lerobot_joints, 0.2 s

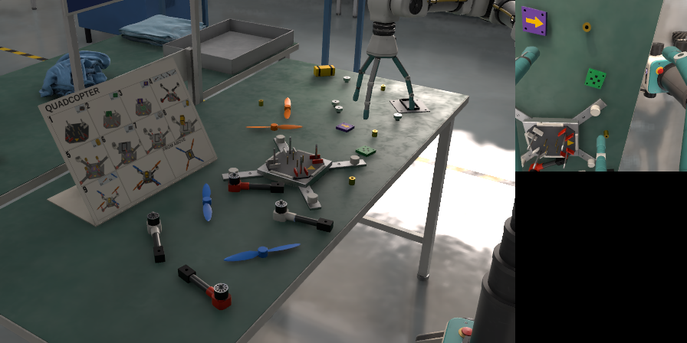R joints 93 71 -80 132 99 -93 -84, 448 -272 129, -4 10 -99, -82 56 9, 175, tips 0 -96 200, 83 48 200, -83 48 200. Torso joints 295. Base. Camera 94 1335 817, 36 -80 -49, -91 -41 0
{"j1.pos": 92.5, "j2.pos": 71.0, "j3.pos": -79.9, "j4.pos": 131.9, "j5.pos": 99.2, "j6.pos": -93.0, "j7.pos": -84.0, "grip.pos": 100, "thumb_x.pos": 0.0, "thumb_y.pos": -96.2, "thumb_z.pos": 199.6, "index_x.pos": 83.2, "index_y.pos": 48.0, "index_z.pos": 199.6, "middle_x.pos": -83.2, "middle_y.pos": 48.0, "middle_z.pos": 199.6, "t1.pos": 295.3, "forward.pos": 0.0, "left.pos": 0.0, "turn_left.pos": 0.0}

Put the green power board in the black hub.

{"j1.pos": 98.1, "j2.pos": 64.9, "j3.pos": -83.7, "j4.pos": 132.8, "j5.pos": 98.5, "j6.pos": -94.9, "j7.pos": -85.4, "grip.pos": 100, "thumb_x.pos": 0.0, "thumb_y.pos": -96.2, "thumb_z.pos": 199.6, "index_x.pos": 83.2, "index_y.pos": 48.0, "index_z.pos": 199.6, "middle_x.pos": -83.2, "middle_y.pos": 47.9, "middle_z.pos": 199.6, "t1.pos": 294.6, "forward.pos": 0.0, "left.pos": -0.1, "turn_left.pos": 0.0}
